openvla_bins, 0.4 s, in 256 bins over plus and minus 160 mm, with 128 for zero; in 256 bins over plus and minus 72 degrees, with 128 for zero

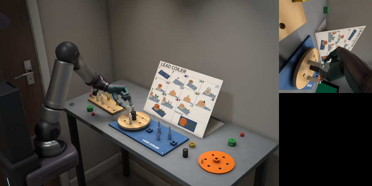R -67 63 1766, 50 79 -35, 80 -28 53, 15, tips 15 26 124, 15 68 126, 6 43 74, -10 40 66, -22 39 59. Base. Camera 1733, -5 -90 -44

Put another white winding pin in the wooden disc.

128 124 126 142 142 143 21 128 130 128 128 124 128 128 128 128 128 128 128 128 128 128 128 128 128
